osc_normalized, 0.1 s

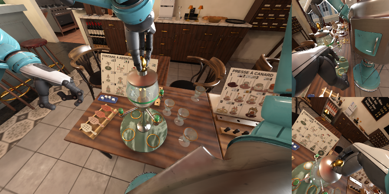R 391 -144 427, -1 1 -100, 67 -74 -1, 17, tips 14 30 124, 24 62 125, 6 62 125. L 420 105 327, -46 13 -88, 26 97 1, 34, tips 15 -13 111, 16 -81 111, 6 -43 74. Base. Camera 149 -36 574, 60 -30 -74, -45 -89 0

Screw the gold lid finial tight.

[0.002, 0.003, -0.001, -0.001, 0.003, -0.309, 0.96, 0.000, 0.000, 0.000, 0.000, 0.000, 0.000, 0.000, 0.000, 0.000, 0.000, 0.000, 0.000, 0.000, 0.000, 0.000, 0.29, 0.000, 0.000, 0.000, 0.000, 0.000, 0.000, 0.000, 0.000, 0.000, 0.000, 0.000, 0.000]
